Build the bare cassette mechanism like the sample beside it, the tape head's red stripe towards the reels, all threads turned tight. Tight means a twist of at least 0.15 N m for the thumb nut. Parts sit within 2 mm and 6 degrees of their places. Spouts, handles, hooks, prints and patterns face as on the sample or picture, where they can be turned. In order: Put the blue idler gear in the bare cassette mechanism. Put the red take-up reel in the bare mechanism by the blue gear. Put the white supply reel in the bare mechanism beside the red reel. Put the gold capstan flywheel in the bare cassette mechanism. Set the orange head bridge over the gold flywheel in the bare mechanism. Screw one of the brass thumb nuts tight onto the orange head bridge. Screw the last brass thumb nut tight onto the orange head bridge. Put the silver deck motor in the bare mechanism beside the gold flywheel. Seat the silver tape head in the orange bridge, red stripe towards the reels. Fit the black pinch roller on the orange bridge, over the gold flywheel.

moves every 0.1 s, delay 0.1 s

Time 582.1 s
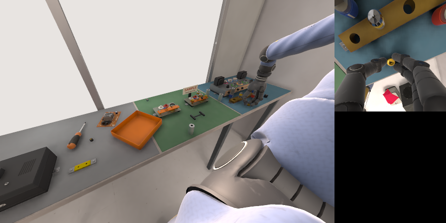C537 R655618429500600500600500497013t500480676i515513678m485519678e642480327 E460537

Rt500502499i500499499m500499500
Rt500503499
Rt500504499
Rt500502500m500498500
Ri500499500
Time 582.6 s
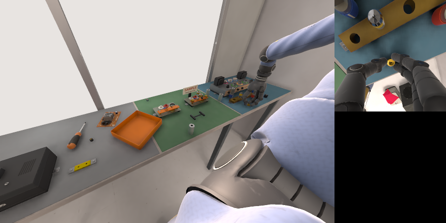C537 R655618429500600500600500497011t500481676i515512678m485519678e642479327 E460537

hold
hold
R499496499t500502499m500498499
R499492499
R499487498
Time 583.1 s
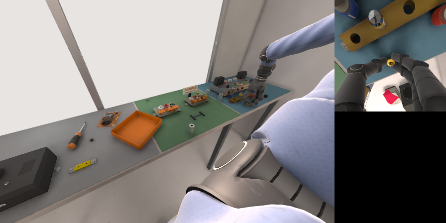C537 R654617429500600500600500497011t500481676i515511678m485519678e641479327 E460537

R498481498
R492472497
R483466495500499501500t500502500
R466468492500496501500
R451474489500492500500
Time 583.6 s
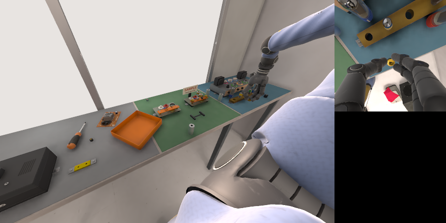C537 R649604428500600500600500498011t500481676i515511678m485519678e638473324 E460537

R441483488500488500500e492488496
R437491488500485500500e494493499
R437497488500483501500
R437499487499482501500
R436499487499482501500
